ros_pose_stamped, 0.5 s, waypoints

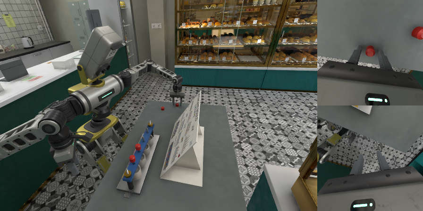R 294 -360 1043, 0 0 -100, 78 -62 0, 39. L 325 475 868, 0 0 -100, -97 -26 0, 47. Base. Camera 783 -521 1529, -46 72 -52, 86 51 -6
right_pose: {position: {x: 0.2943, y: -0.3599, z: 1.0425}, orientation: {x: 0.900, y: 0.435, z: 0.001, w: 0.000}}
right_gripper: {position: 0.0395}
left_pose: {position: {x: 0.3249, y: 0.4750, z: 0.8677}, orientation: {x: 0.794, y: -0.608, z: 0.000, w: 0.000}}
left_gripper: {position: 0.0475}
base: {forward: 0.0000, left: 0.0000, turn_left: 0.000}

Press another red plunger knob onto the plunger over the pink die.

left_pose: {position: {x: 0.3249, y: 0.4750, z: 0.8654}, orientation: {x: 0.795, y: -0.607, z: 0.000, w: 0.000}}
left_gripper: {position: 0.0115}
base: {forward: -0.0002, left: 0.0000, turn_left: 0.000}
